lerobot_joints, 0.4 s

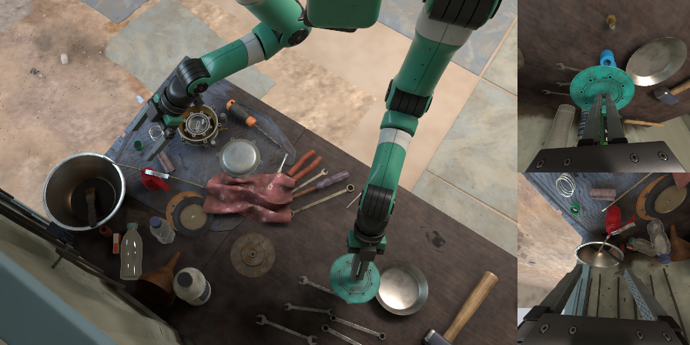R joints 51 -36 125 -1 -46 1, 155 -396 227, 42 -54 -73, 79 62 0, 80. L joints -8 -3 85 -7 -53 19, 363 175 126, 49 3 -87, -13 99 -4, 7. Torso joints 461. Base. Camera 587 -7 1351, -34 -8 -94, -19 98 -1
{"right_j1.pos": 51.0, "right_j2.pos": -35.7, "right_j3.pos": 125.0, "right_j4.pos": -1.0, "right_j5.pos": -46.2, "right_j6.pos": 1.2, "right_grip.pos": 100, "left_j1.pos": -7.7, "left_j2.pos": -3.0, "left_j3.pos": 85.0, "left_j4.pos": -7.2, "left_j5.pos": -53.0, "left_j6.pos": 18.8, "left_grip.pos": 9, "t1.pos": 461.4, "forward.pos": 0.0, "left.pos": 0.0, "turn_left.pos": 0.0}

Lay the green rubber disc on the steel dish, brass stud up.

{"right_j1.pos": 50.9, "right_j2.pos": -35.8, "right_j3.pos": 125.0, "right_j4.pos": -1.1, "right_j5.pos": -46.2, "right_j6.pos": 1.4, "right_grip.pos": 100, "left_j1.pos": 0.1, "left_j2.pos": -2.6, "left_j3.pos": 83.4, "left_j4.pos": -6.5, "left_j5.pos": -52.9, "left_j6.pos": 17.8, "left_grip.pos": 0, "t1.pos": 461.4, "forward.pos": 0.2, "left.pos": 0.1, "turn_left.pos": 0.0}
